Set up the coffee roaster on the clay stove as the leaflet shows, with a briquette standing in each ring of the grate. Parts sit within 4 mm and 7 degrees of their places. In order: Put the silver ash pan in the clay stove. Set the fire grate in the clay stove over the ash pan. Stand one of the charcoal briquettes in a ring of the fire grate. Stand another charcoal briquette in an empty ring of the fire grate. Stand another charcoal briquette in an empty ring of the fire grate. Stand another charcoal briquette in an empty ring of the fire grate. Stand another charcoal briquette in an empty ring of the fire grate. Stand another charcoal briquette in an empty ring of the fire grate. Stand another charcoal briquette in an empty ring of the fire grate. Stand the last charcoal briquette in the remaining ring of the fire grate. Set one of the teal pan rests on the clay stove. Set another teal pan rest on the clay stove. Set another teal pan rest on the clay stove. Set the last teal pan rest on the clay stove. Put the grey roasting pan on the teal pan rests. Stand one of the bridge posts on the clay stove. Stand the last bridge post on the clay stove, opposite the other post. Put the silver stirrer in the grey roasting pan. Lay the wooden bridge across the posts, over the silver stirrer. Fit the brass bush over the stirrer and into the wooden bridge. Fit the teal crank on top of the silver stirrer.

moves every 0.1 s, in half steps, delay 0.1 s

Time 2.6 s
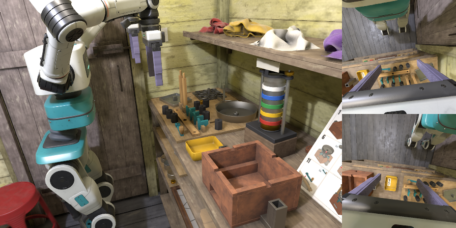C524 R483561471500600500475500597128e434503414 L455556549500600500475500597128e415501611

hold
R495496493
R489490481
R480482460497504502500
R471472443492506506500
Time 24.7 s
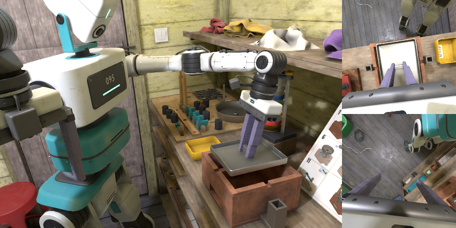C524 R443569329500600500561500579128e373526317 L549604404480598495474499597027e519546468

hold
hold
L500498500
hold
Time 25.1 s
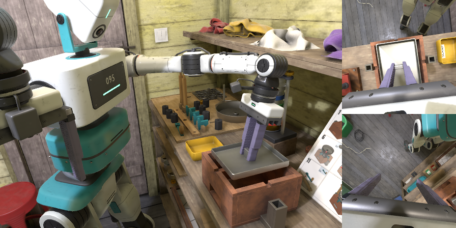C524 R443569329500600500561500579128e373526317 L550605404480598495473500596027e519547468

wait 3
L498508501
L498518501500502500500
L499526503
L500528500
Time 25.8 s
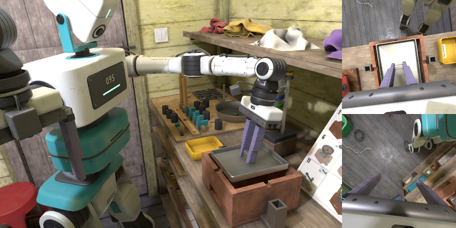C524 R443569329500600500561500579128e373526317 L550609404480598495474500597027e519549468

L500532500
L500532500
L500532500
L500532500e500512500
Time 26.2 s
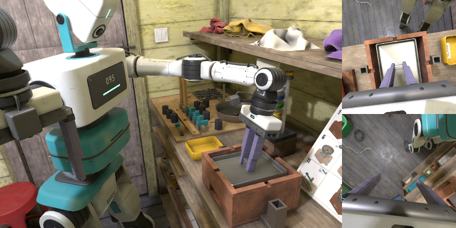C524 R443569329500600500561500579128e373526317 L550616404480598495474500597027e519553468

L500532500e500508500
L500530500
L500530500
L501532502
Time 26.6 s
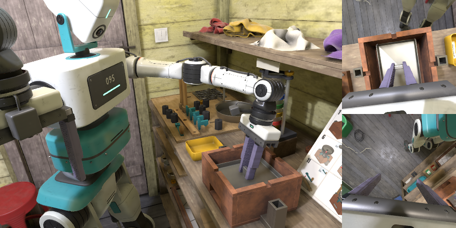C524 R443569329500600500561500579128e373526317 L550623404480598495474500597027e519556468

L500532500
L500532500
L499530498
L500526500
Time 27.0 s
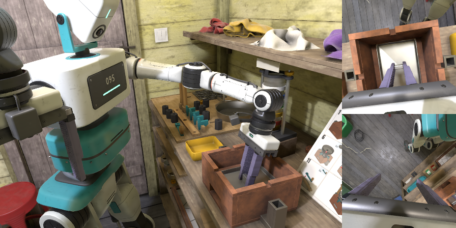C524 R443569329500600500561500579128e373526317 L550630404480598495474500597027e518559468

L500522500
L500516500
L500510500
L500506500
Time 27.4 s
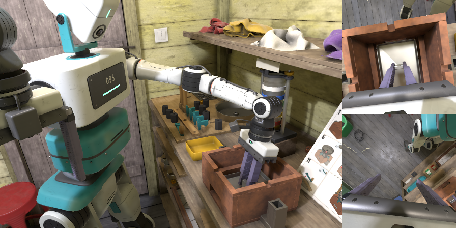C524 R443569329500600500561500579128e373526317 L550635404480598495474500597027e518562467

hold
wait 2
L500500500500500500510
L500498500500500500507
L500484500
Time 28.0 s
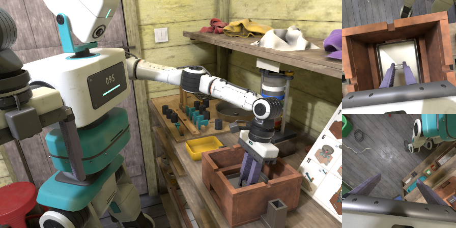C524 R443569329500600500561500579128e373526317 L550635404480598494474500597027e518562467

L500464500500500500506
L499446503
L500432507502500499500
L502420525502502496500e517452532
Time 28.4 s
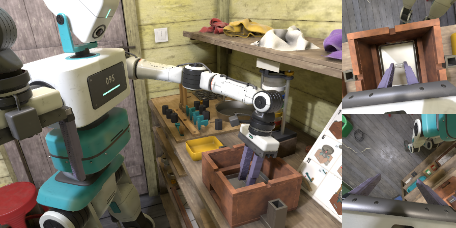C524 R443569329500600500561500579128e373526317 L550626404481598494474500597033e519557469

L507414546503500493500
L507418568503500491500
L506424580505500489500
L506434590507500488500
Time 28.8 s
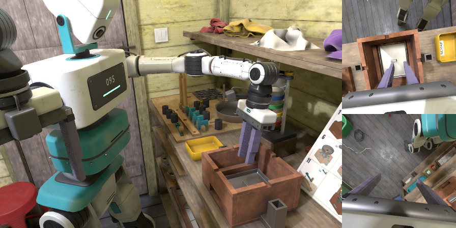C524 R443569329500600500561500579128e373527317 L551608415487599497474500597033e523547485

L502442595507500486500
L500450599507500486500
L499456602505500487500e491474593
L496462604507500488500e483478596
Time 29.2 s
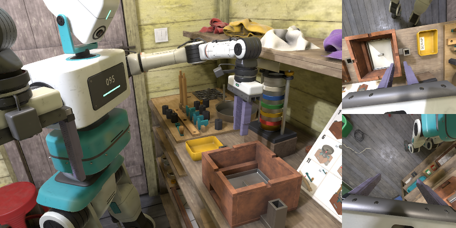C524 R443569329500600500561500579128e373526317 L552596436499600501474499597033e523541506

L493466607507500488500e478484592
L493470607507500488500e471490592
L492474609505500489500e464492592
L492478609505500489500
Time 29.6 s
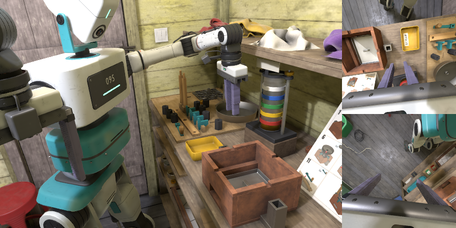C524 R443569329500600500561500579128e373526317 L550589459509600504474498597033e516538527

L489482609505500487500
L488486610505500487500
L488490610505500489500
L488492610505500489500
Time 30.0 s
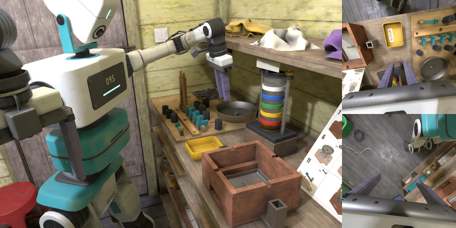C524 R443569329500600500561500579128e373526317 L548585484519598507474498597033e504541547

L488494610505500489500
L488498610504500488500
L488502610504500488500
L488504610505500489500
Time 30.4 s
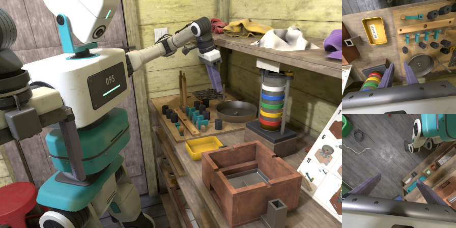C524 R443569329500600500561500579128e373526317 L545584505527596509474498597033e491544559

L489506609505500489500
L491510608504500488500
L492512609504500488500
L492514609504500488500e403530520
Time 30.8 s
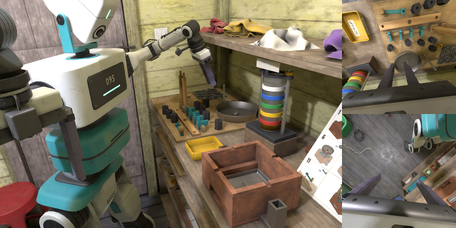C524 R443569329500600500561500579128e373526317 L543586532536592512474498597033e464551572

L492516609504500488500e410530510
L494518608504500488500e414528505
L498522608502500489500e421520501
L498526608502500489500e432522496
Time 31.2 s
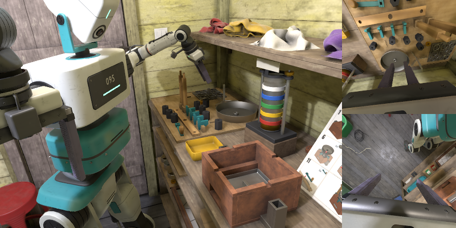C524 R443569329500600500561500579128e373526317 L542589552544589513474498597033e449556573

L501524608504500488500
L504526606504500488500
L507528606504500488500
L509530605504500488500e477518494
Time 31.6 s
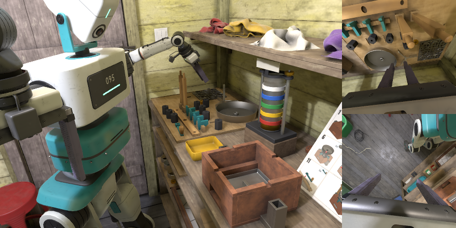C524 R443569329500600500561500579128e373526317 L542595579552584514475499597033e434560572

L512532603504500488500e489522495
L517534602504500488500e501518497
L521536602504500488500
L524536600503500486500
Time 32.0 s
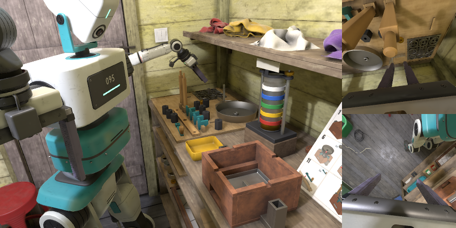C524 R443569329500600500561500579128e373526317 L545603602559579516475499597033e434564571

L528538597503500486500
L534540596504500485500e546514503
L539540592505500487500e562516502
L539536578504500488500
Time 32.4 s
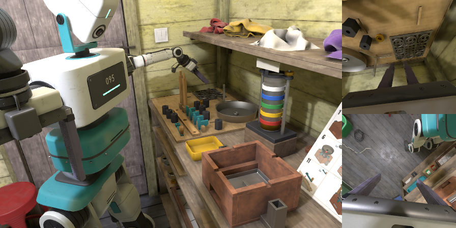C524 R443569329500600500561500579128e373526317 L549611621566573517476500597033e440566572

L536530563503500491500
L528522544503498493500
L521514527501498494500
L512508514
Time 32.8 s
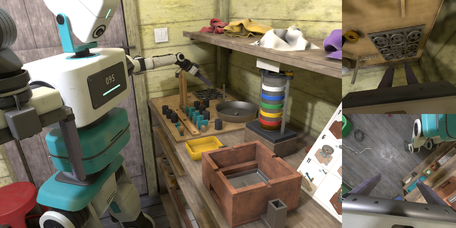C524 R443569329500600500561500579128e373526317 L556618635571568518476500597033e453567571

L507504507502500499500
L504502502
hold
hold
